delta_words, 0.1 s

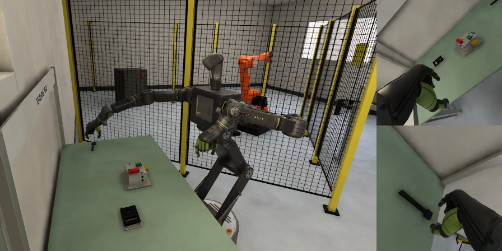R -617 624 1427, -8 96 26, -95 0 -30, 34, tips 14 13 124, 15 81 125, 6 43 74, -10 40 66, -21 39 59. L 103 447 905, 0 100 1, 94 -1 33, 36, tips 15 -12 124, 15 -82 126, 7 -43 74, -10 -40 66, -22 -39 60. Base. Camera 680, 2 33 94, 100 -5 0

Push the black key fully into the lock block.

R down 16 away 2 tipaway 0 close 8t501506501i500495500m500500500r500500499l500500500 L right 0 open 1t500500500i500499500m500500500r500500500l500500499 B500500500
